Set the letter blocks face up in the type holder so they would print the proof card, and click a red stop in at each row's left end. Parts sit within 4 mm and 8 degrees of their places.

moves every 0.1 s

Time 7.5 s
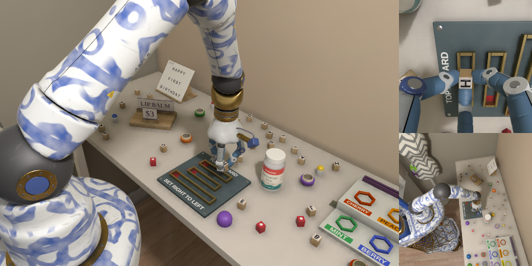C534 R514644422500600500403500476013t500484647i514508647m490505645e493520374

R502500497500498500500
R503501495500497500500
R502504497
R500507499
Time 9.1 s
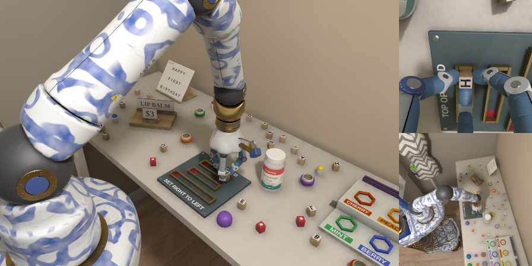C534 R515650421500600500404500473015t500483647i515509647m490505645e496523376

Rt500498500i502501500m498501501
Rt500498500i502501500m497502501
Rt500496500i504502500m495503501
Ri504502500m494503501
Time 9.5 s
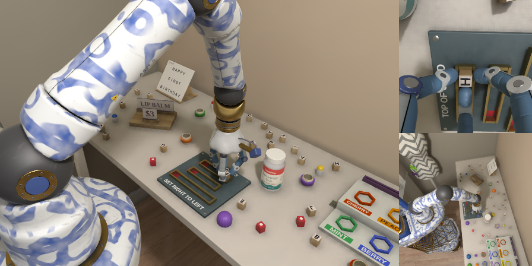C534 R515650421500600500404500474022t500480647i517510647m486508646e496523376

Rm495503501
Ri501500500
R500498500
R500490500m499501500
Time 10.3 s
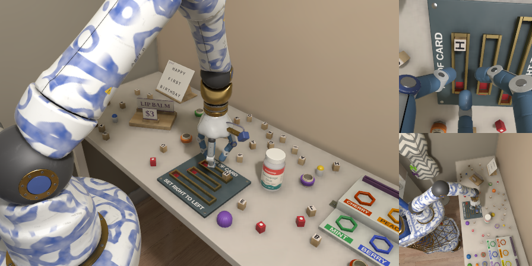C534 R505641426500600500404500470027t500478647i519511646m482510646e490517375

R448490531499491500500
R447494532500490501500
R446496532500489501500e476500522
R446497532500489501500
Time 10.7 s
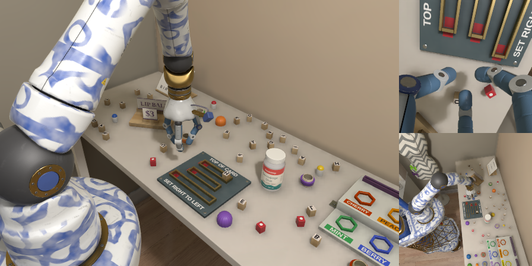C534 R482638440500600499410500456027t500478647i519511646m482510646e479516385

R445498533500489500500
R446499532501489500500
R446500532501490501500
R446501532500490501500
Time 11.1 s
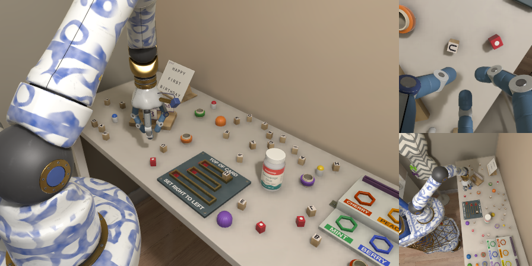C534 R459638454500600500419500442027t500478647i519511646m482510646e470519395

R446501532500489500500
R446502532501489500500
R446503532501489500500
R447505532501490500500
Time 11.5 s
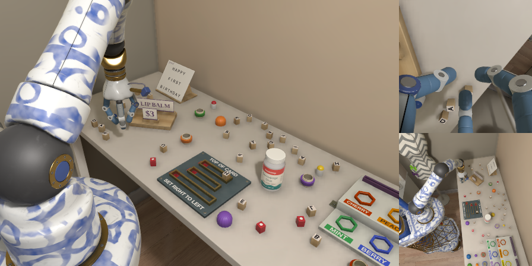C534 R435639469500600499429500429027t500478647i519511646m482510646e459528406

R449507530501491500500
R455508526501493500500
R464508521501496501500
R477507514501498501500
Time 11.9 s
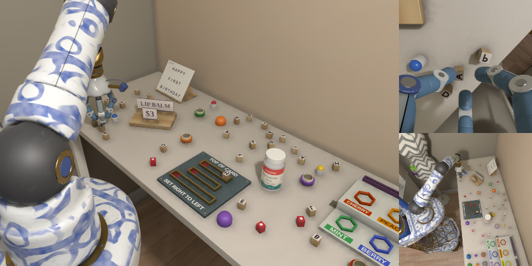C534 R417642479500600499436499423027t500478647i519511646m482510646e447539414

R487505508
R495502503
hold
R501500500500500500500
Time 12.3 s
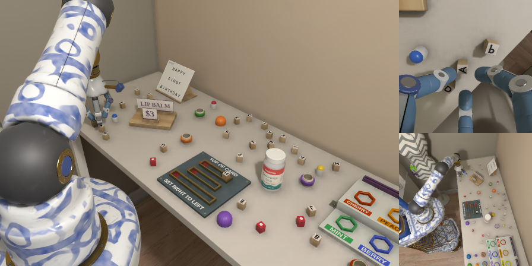C534 R415643480500600500436500423027t500478647i519511646m482510646e445542416

hold
hold
R499501501500502500500t500498499i501501500m498501500
R499504502500504500500
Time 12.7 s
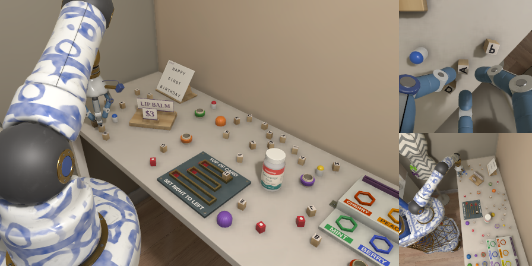C534 R415644481500600500435500424029t500477646i519511646m481511646e445542416

R499508503500505500500t500499500
R500511503500504500500
R500514501
R500515500
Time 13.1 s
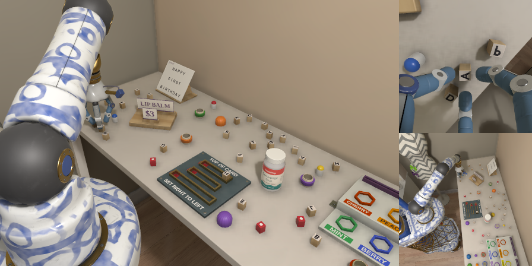C534 R415649482500600499431499427030t500477647i520511647m480511646e443546417

R500512500
R500508500
hold
hold
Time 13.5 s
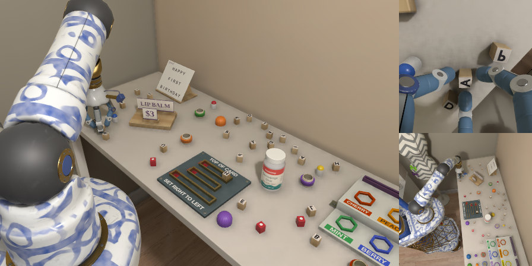C534 R415652482500600500431500427030t500477647i520511647m480511646e443548418

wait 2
Rt500503500i498499500m502499500
Rt500509500i493496500m507496500
Rt500512500i490494500m510494500
Rt500504500i495497500m505497500
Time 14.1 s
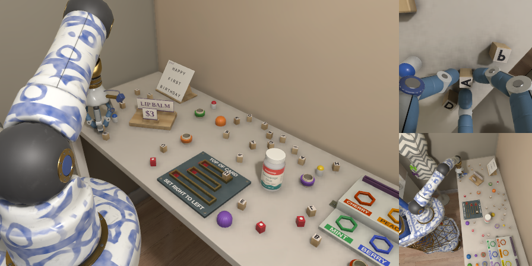C534 R415652482500600500431500427018t500484647i516509647m485509647e443548418

Rt500503498i495497497m504498498
Rt500504496i494495495m503498496
R500499500t500505497m503498497
R500491500t500507498i493494497m505498498
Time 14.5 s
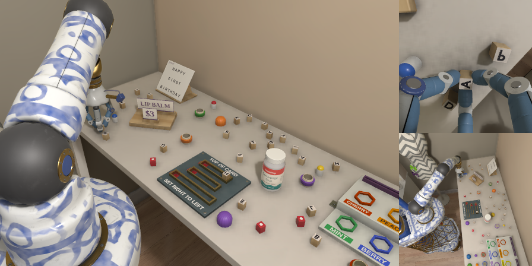C534 R415652482500600500431500427014t500484646i514509646m488506644e443548418

R503482498i495495498m503499500
R517478490500502500500t500505499i496495499m502499501
R534478481500503500500i495494498
R546483473500505500500t500505498i494494497m502498499
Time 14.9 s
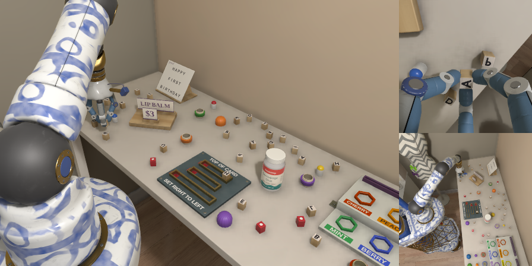C534 R420645479500600500430500428014t500485647i514509647m489507646e449538414

R550488470500508500500i494493496m503497498
R552492469499510500500t500506497i493493496
R553494469499510500500t500507497m504497498
R553495469499510500500
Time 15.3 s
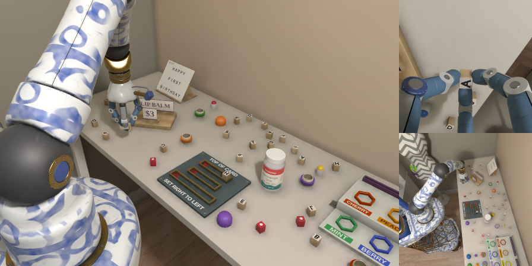C534 R444640464500600501421500439014t500485647i514509647m489506646e461526404

R552496469499510500500
R552498468499510500500m503498498
R553498469499510500500t500505498i496494497m501499499
R553499469499510500500
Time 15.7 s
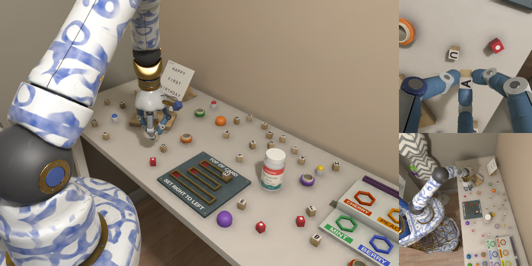C534 R467639451500600500412500452014t500485647i514509647m489506645e472519393

R553500469499510500500
R552501469500510500500
R552502468500510499500
R553503469500510499500
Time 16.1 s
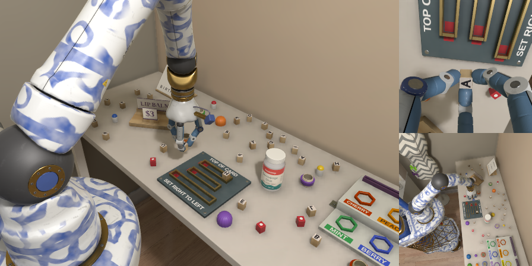C534 R490639437500600501406500466014t500485647i514509647m489506645e482517383

R551505470499509500500
R544506474499506500500
R535507479500504499500
R522506486500502499500
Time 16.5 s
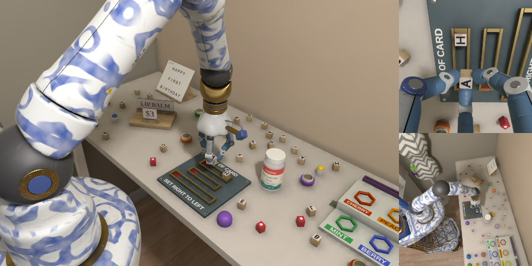C534 R509642426500600500403500475014t500485647i514509647m489506645e490518376

R512504492
R505502497
hold
hold
Rm501500500
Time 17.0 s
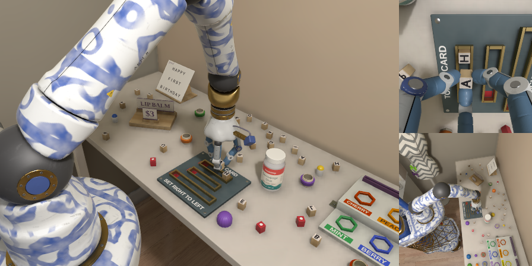C534 R512643423500600500403500476014t500485647i514509647m489506645e492519375

R500500500
R501505501500497500500
R501510502500495500500
R501511501500496500500
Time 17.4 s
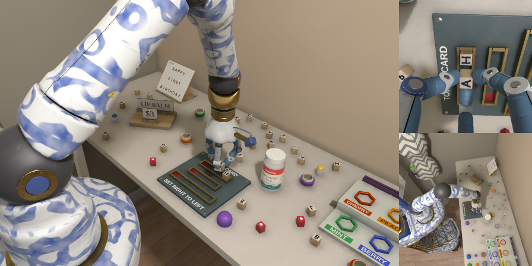C534 R512644424500600500404500473014t500485647i515509647m488507646e493521376

R501511499
R501508498
R501506499
R500504499
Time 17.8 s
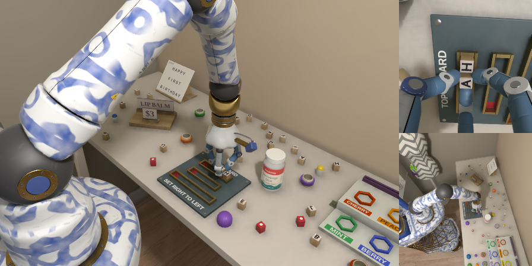C534 R513649424500600500404500471014t500485647i515509647m488507646e495523377

R500503499
hold
hold
R500500500t500506497m500498499
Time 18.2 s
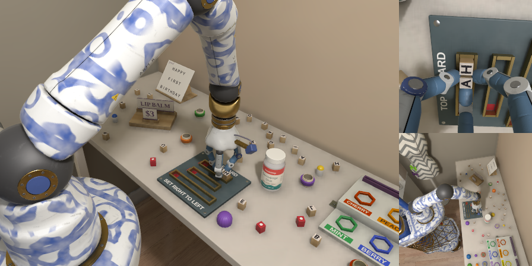C534 R513650423500600500404500471014t500485647i514509647m488507646e495523377

hold
Rt500504498i497496498m500499500
Rt500501499i499498499m501500500
Rt500499500i501500500m500501500
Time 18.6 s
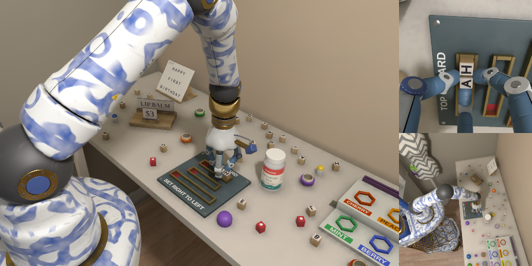C534 R513650423500600500404500471015t500484647i515509647m488506646e495523377

Rt500498500i501500500m499502500
Rt500498500i501501500m498502500
Rt500498500i502501500m497502500
Rt500495500i504502499m495503500
